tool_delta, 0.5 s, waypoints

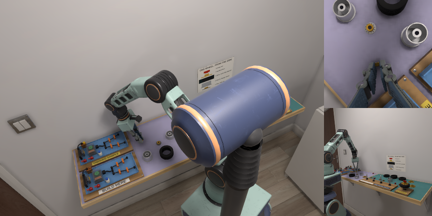R -227 971 774, 26 96 -3, -10 0 -99, 10. Base. Camera 1005, -8 70 71, 99 11 0

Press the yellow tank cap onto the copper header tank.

R515501466498470517490 B500500500
